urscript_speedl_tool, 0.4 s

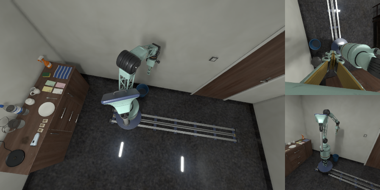R 198 1159 738, -3 98 -18, -41 -18 -89, 0. Base. Camera 1627, 10 93 36, 99 -10 0

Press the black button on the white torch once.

speedl(in_tool([-0.222, 0.063, 0.076, -0.03, 0.01, 0.08]), a=5)
rq_move(253)
set_base([0.000, 0.000, 0.000])
